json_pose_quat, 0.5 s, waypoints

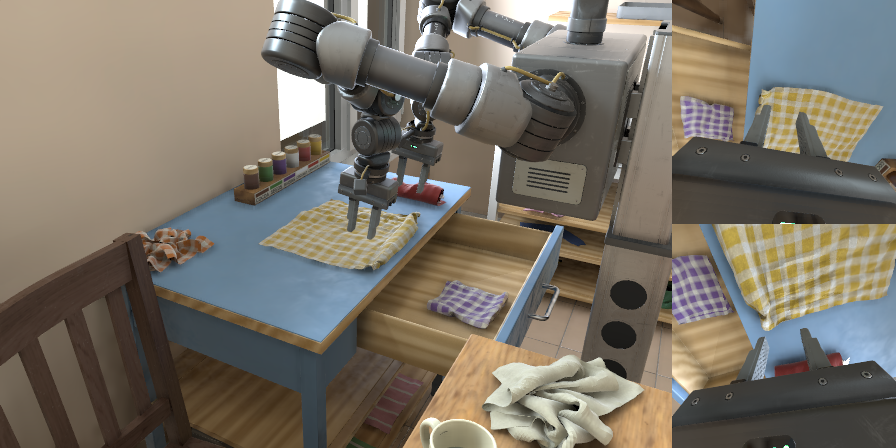R 405 -78 856, 14 0 -99, 99 0 14, 45. L 391 204 855, 14 0 -99, 99 1 14, 36. Base. Camera -115 1179 1385, 46 -78 -43, -87 -50 -1
{"right": {"position": [0.405, -0.078, 0.856], "rotation": [0.050, 0.704, 0.707, 0.051], "gripper": 0.045}, "left": {"position": [0.391, 0.204, 0.855], "rotation": [0.048, 0.702, 0.709, 0.050], "gripper": 0.036}, "base": [0.000, 0.000, 0.000]}

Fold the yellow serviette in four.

{"right": {"position": [0.468, -0.075, 0.882], "rotation": [-0.001, 0.705, 0.709, 0.002], "gripper": 0.036}, "left": {"position": [0.466, 0.212, 0.882], "rotation": [0.001, 0.704, 0.710, 0.000]}}
